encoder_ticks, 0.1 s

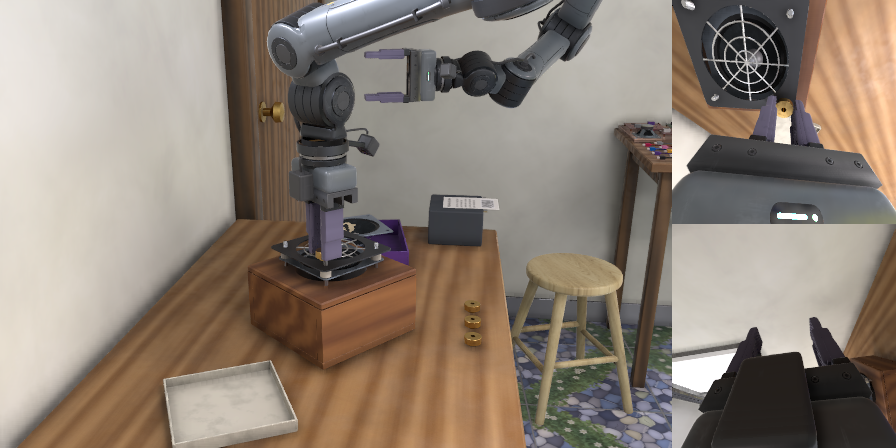R joints 20 43 -74 116 51 -18 117, 505 -99 345, 95 33 0, 0 0 -100, 70. L joints 57 52 -77 84 -74 -18 165, 473 353 165, 0 0 -100, -74 67 0, 23. Torso joints 608. Base. Camera 219 1211 508, 25 -91 -33, -97 -26 -2
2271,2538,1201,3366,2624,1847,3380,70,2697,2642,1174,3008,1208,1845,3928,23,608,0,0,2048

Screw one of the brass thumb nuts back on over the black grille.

2271,2540,1201,3367,2624,1847,3380,70,2689,2637,1171,2998,1220,1841,3922,0,608,0,0,2048
